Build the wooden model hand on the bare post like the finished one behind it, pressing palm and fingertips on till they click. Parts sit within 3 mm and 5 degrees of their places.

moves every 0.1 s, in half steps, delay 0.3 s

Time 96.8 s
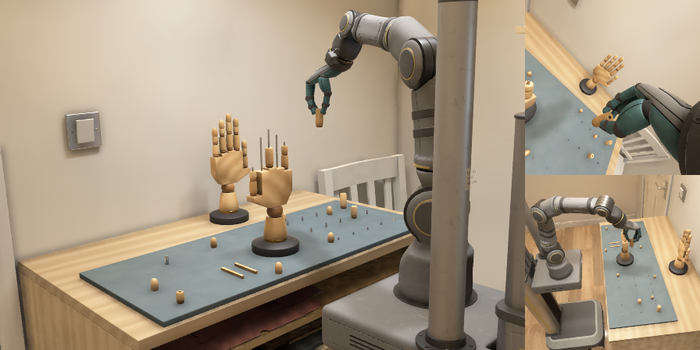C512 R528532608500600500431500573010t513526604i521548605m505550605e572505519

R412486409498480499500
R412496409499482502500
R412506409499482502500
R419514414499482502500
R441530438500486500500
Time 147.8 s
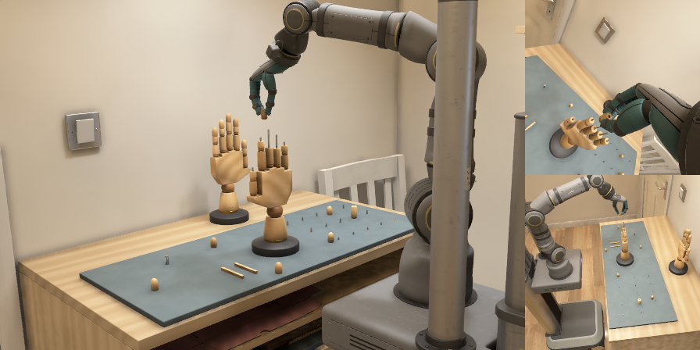C512 R501530575499600500432499573007t513528604i520548605m505548605e583505515

hold
hold
hold
hold
hold
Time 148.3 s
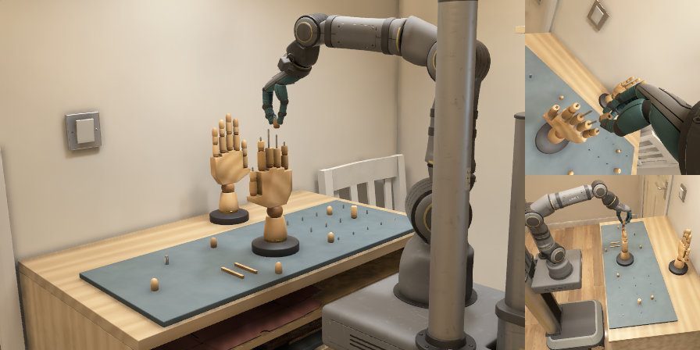C512 R504536581500600500433500574007t513528604i520548605m505548605e583505515

R498500499
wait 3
R501508503505500504500
R502516501508500507500
R502520501508500507500
R500520500
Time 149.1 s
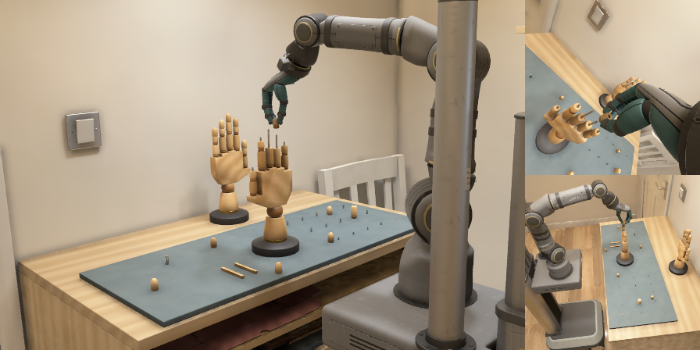C512 R504536581500600501433500574007t513528604i520548605m505548605e583505515

R499526502501500503500
R499534502t502507498i499494498m500496498
R499538502t501502499i500498499m500499499
R499536502t500499500i500501500m500501500
R500526500i500502500m500502500
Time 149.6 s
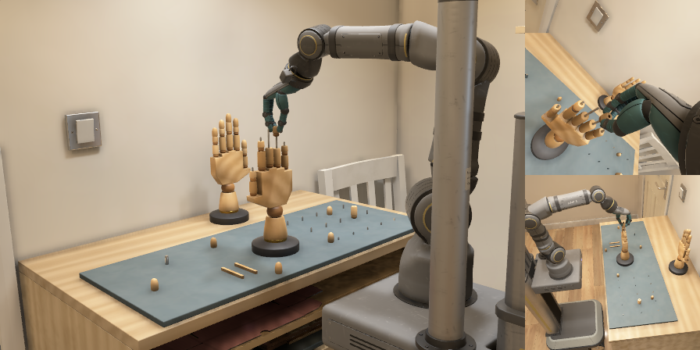C512 R504541581496600505433494574007t513528604i520548605m505548605e587505514

Rt500499500i499502500m500502500
Rt500498500i500502500m500503500
Rt500494500i500507500m500508500
Rt500492500i500510500m500511500
Rt500494500i500508500m500508500
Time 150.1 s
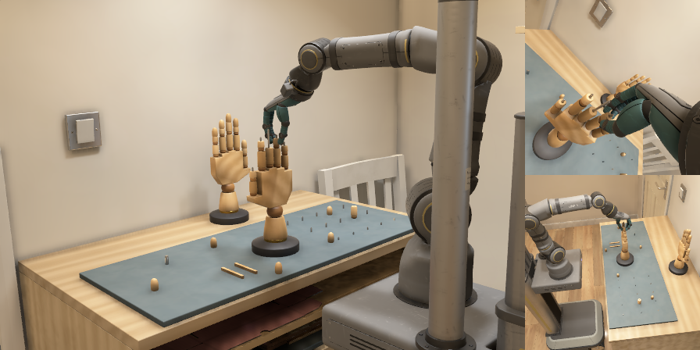C512 R504547580496600505433494574011t513526604i520550606m506550605e588505513

Rt500497500
Rt500501500i500500499m500499500
R503484505t500500501i500501500m500501500
R505458510
R524448529500510500500t500499500m500501500
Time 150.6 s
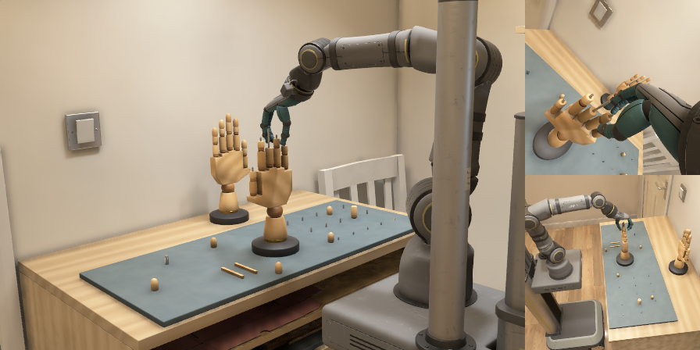C512 R504547580496600505433494574028t513519604i520560606m506560605e588505513

R549458556498526499500
R569484578498538499500
R576510589498544499500
R573540586498544499500
R570564580498544499500
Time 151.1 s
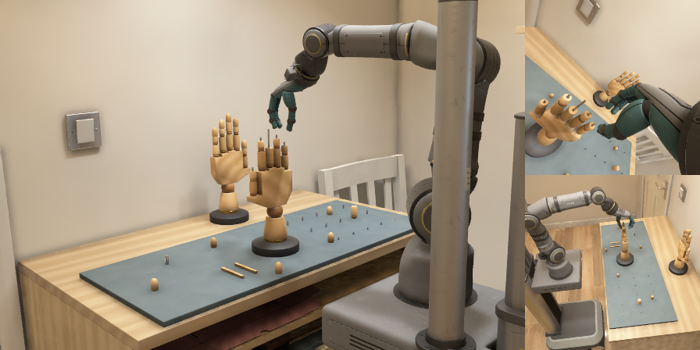C512 R510539587497600505441494580029t513519605i520560606m506560605e587505513

R566580575498544499500
R564586572498544499500
R562588572498544499500
R562588572498544499500
R562588572498544499500
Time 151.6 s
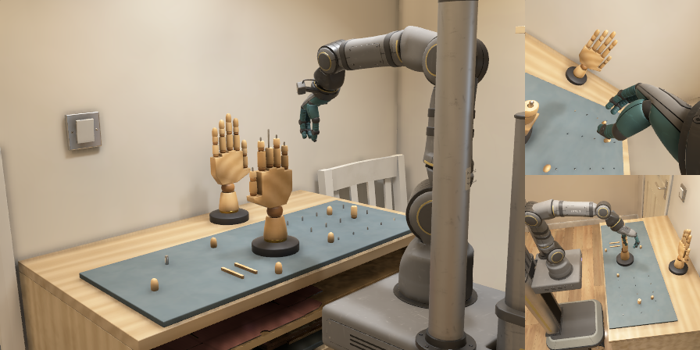C512 R526551605498600503472496596029t513518604i520560606m506560605e582505514

R562588574498544499500
R562588574498544499500e413522551
R562588574500544500500e413532559
R562588572500542500500e418542567
R561588569498542499500e430550576
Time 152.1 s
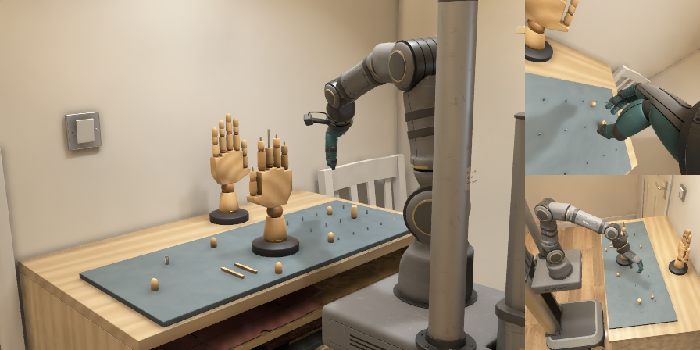C512 R540571621499600501506499600029t513518604i520560606m506560605e567505521

R550582557498536499500
R532572538500528500500
R515548518500516500500
R504524506
hold
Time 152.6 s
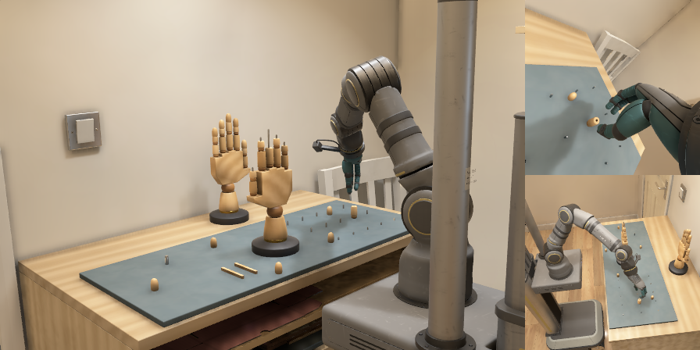C512 R554591636500600500538500593029t513518604i520560606m506560605e550515536

hold
R500502500
R500516500
R500530500t500503500i500496500m500497500
R500540500t500505500i500494500m500495500
R500538500i500494500m500495500
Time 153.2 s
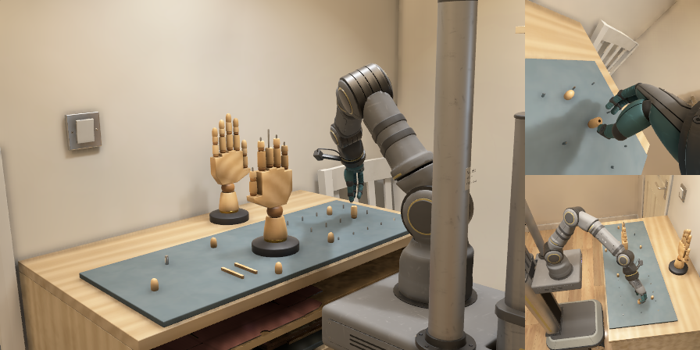C512 R555595638500600500542500591029t513518604i520560606m506560605e547518540

R500524500502500501500t500504500i500494500m500494500
Rt500504500i500494500m500494500
Rt500504500i500494500m500494500
Rt500504500i500494500m500494500
Rt499500500i500493500m500494500
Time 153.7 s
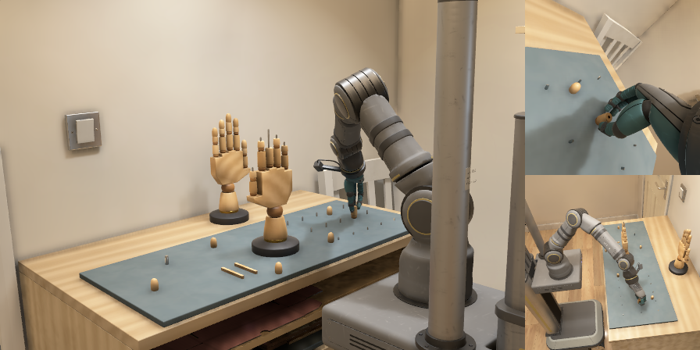C512 R555603637500600500542500591019t513523604i520554606m506555606e545521542

Rt500502499i499498499m500498499
Rt500507498i499497498m500497498
Rt501512497i498496498m499496497
Rt501512497i499495498
R500496500t501512497m499495498
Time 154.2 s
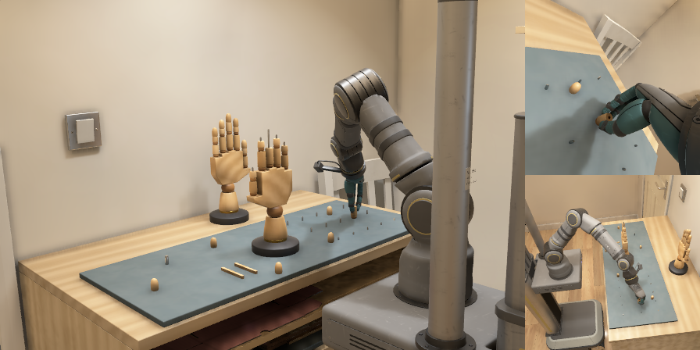C512 R555603638500600501542500591011t513524605i521547606m506549606e545521542

R497472497500498500500t501511497i499494498
R492442491500494500500
R477414475500482500500
R463400458500472500500
R449398445500464500500
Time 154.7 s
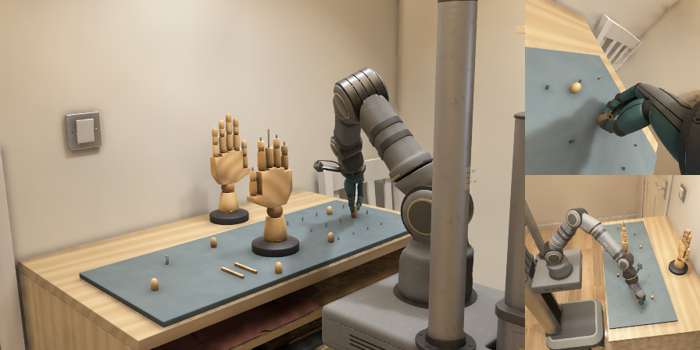C512 R555602637500600501542500591009t513527604i520548606m505549605e546520542

R444398439500462500500
R443400437498462499500
R443400437498462499500
R441400436500462500500
R441402436500462500500
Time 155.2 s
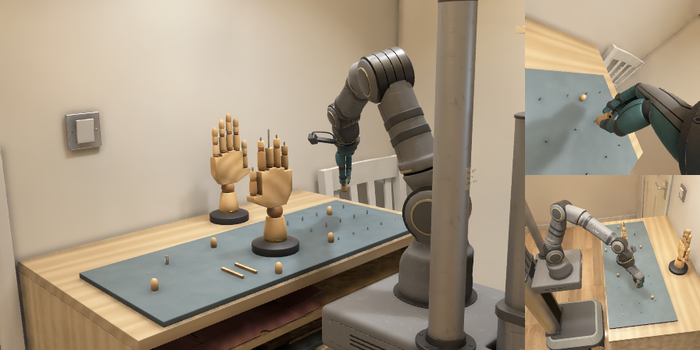C512 R546580628500600501522499598008t513527604i520548606m505549605e556509528

R441402436499462502500
R441400436497462501500
R441400436498462499500
R441400436500462500500
R439402435500462500500
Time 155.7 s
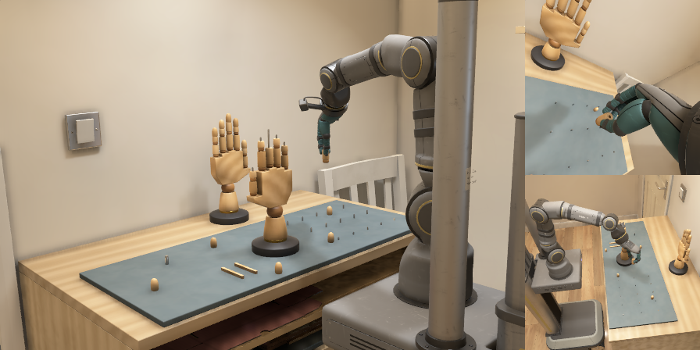C512 R533557613499600501492499600008t513527604i521548606m505549605e574504517

R439404435499462502500
R433416429497460501500
R427434421497460501500
R419462414500460500500
R419486414500462500500
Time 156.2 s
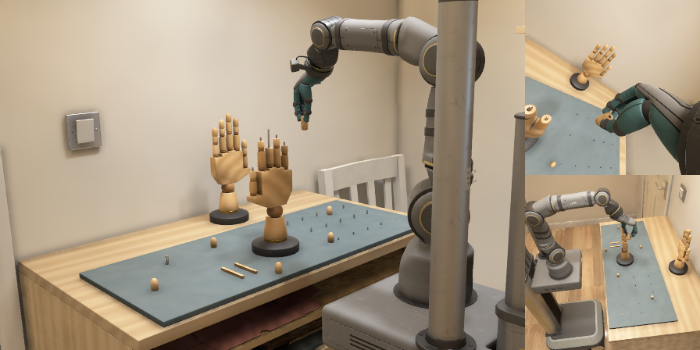C512 R519535598499600501462499593008t513527604i521548606m505549605e580504515

R434512432500470500500
R458528454499482502500
R480526478499492502500
hold
hold
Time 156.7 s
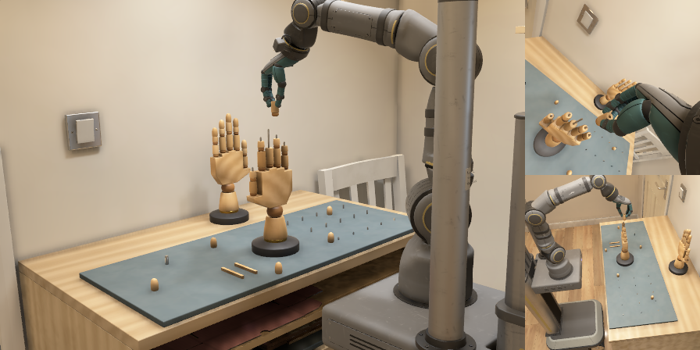C512 R502527579499600501437499577008t513527604i521548606m505549605e580504514

R499500502t500510497i498493498
hold
hold
R501508503501500503500
R503514503504500508500
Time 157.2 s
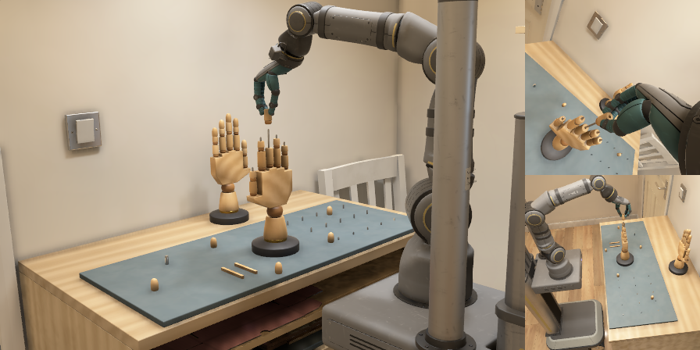C512 R499530576498600500434498575008t513527604i520548606m505549605e581505514

R503520503
R502522501
R499536502e515502505
R499548502t501508498i499495498m500496498
R499552502t500503499i500498499m500499499
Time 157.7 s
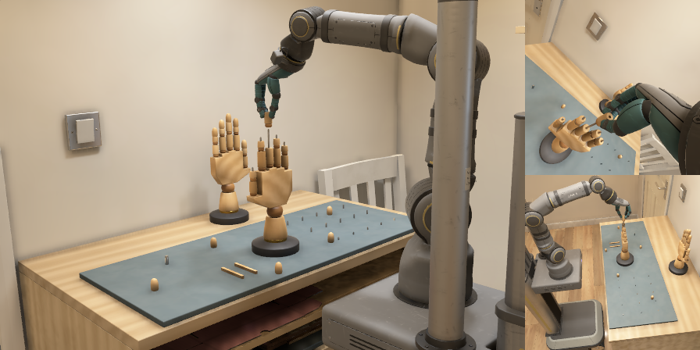C512 R500532577495600502434495575008t512527604i520547606m505549606e584505514

R501544503t500499500i500501500m500501500
R499528502t500499500i500502500m500501500
Rt500498500i499502500m500502500
Rt500498500i499502500m500503500
Rt500494500i500507500m500507500
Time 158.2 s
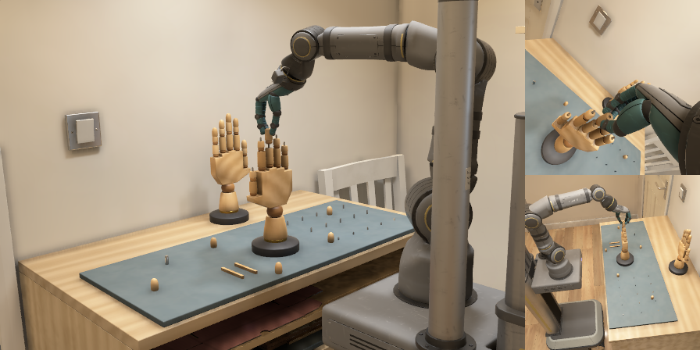C512 R500541576495600502434495575010t512526604i521548606m504550605e586505514

Rt501492500i500512500m500509500
Rt501494500i500509500
Rt501498500m501504500
Ri500501499
R504490501m501500500
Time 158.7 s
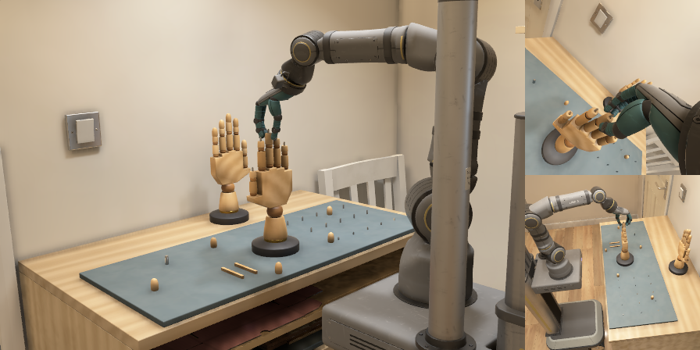C512 R500543577495600502434495575022t512521605i520555606m505556606e586505514

R509464503i500499500
R528448511500494500500
R563454525501482498500
R597476537501470498500
R616504543501462498500
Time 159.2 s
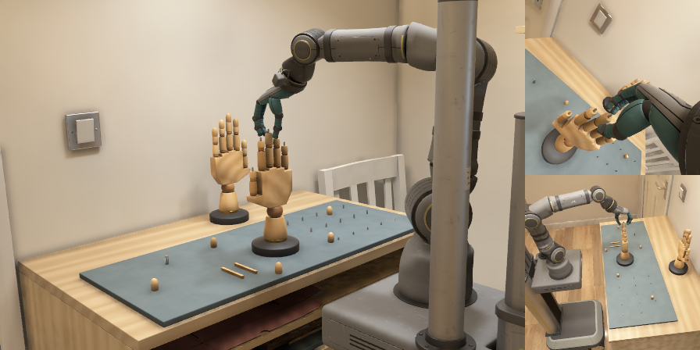C512 R500541577495600502434495575029t513519605i520560605m506560606e586505514

R611536541499458497500e579530522
R588572532499458496500e571534528
R566602524499460496500e561534531
R547620518501462496500e551532532
R535624516501464496500e542532537
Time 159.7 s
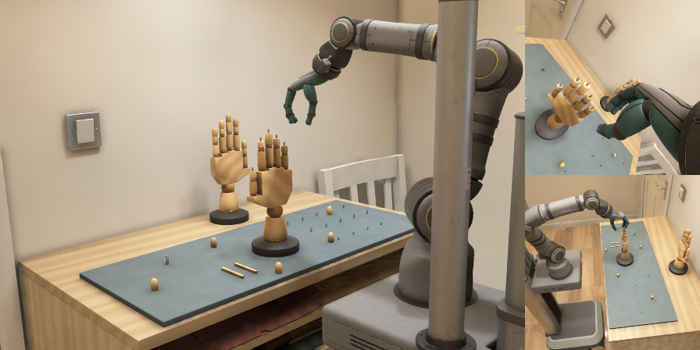C512 R520537584495600502419495559028t513519605i520559606m506560606e599509516

R528626511501464496500
R520622509499466496500
R515618507499468497500
R511612506499472497500
R508608503501472498500
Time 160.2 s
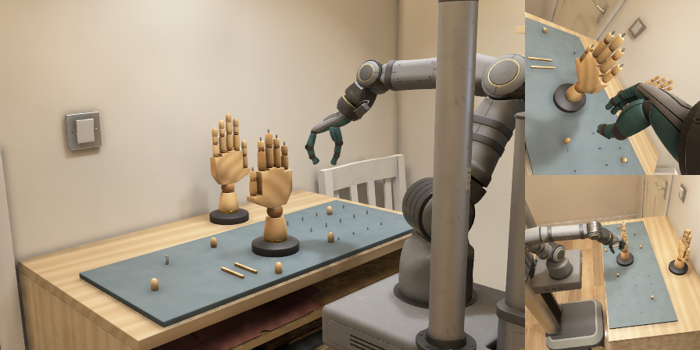C512 R532563588497600501405497531028t513519605i520559606m506560606e611517524

R504600501501474498500
R500586500501478498500
R499564502501484498500
R499536502
hold
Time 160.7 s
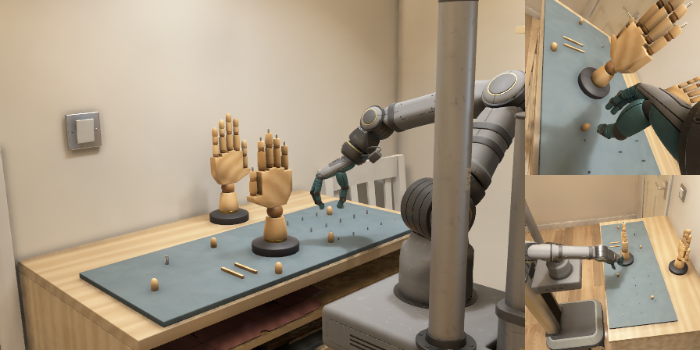C512 R535589589499600500400499508028t513519605i520559606m506560606e615525536

hold
hold
hold
R499514502
R501530503t500503500i500496500m500496500
R499538502t500505500i500494500m500494500
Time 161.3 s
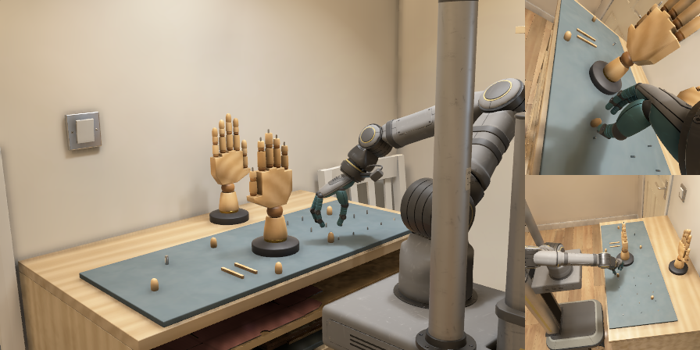C512 R535598589500600500400500501028t513519605i520559606m506560606e615528541

R499536502t500505500i500493500
R500522500t500505500i500493500m500494500
R500510500t500504500i500493500m500494500
Rt500504500i500493500m500494500
Rt500504500i500493499m500494499
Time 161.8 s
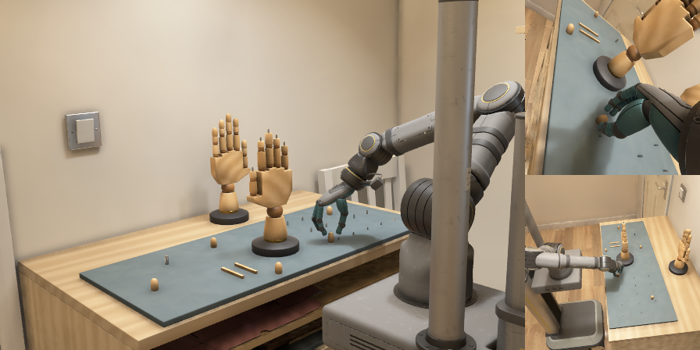C512 R535603589500600500400500501019t513523605i520554606m506555606e615529543

Rt500505500i500493499m500494499
Rt500502499i500497499m500499499
Rt500507498i499497499m499498499
Rt501511496i498496498m499496498
Rt501512496i498495498m499495498
